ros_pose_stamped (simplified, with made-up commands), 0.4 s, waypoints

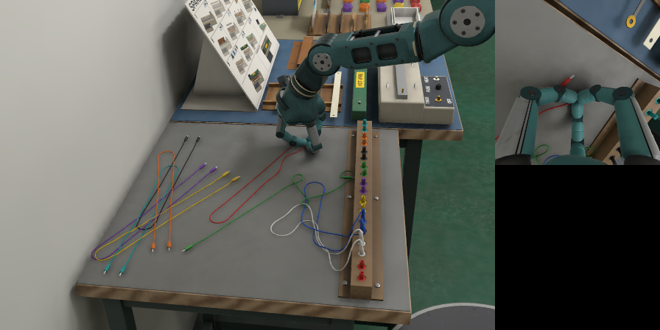R 435 -142 0, -12 -20 -97, -99 5 12, 3, tips 0 -9 136, 8 4 136, -9 5 136. Base. Camera 349 978 677, 16 -83 -54, -99 -16 -6
pose: {position: {x: 0.4345, y: -0.1419, z: 0.0000}, orientation: {x: 0.688, y: -0.716, z: 0.029, w: 0.115}}
gripper: {position: 0.0027}
thumb: {thumb_x: 0.0000, thumb_y: -0.0095, thumb_z: 0.1363}
index: {index_x: 0.0075, index_y: 0.0043, index_z: 0.1356}
middle: {middle_x: -0.0093, middle_y: 0.0054, middle_z: 0.1363}
base: {forward: 0.0000, left: 0.0000, turn_left: 0.000}

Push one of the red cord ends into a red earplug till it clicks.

pose: {position: {x: 0.4348, y: -0.1413, z: 0.0359}, orientation: {x: 0.689, y: -0.715, z: 0.028, w: 0.118}}
gripper: {position: 0.0003}
thumb: {thumb_x: 0.0000, thumb_y: -0.0046, thumb_z: 0.1331}
index: {index_x: 0.0021, index_y: 0.0009, index_z: 0.1314}
middle: {middle_x: -0.0024, middle_y: 0.0017, middle_z: 0.1319}
base: {forward: -0.0003, left: 0.0000, turn_left: 0.000}
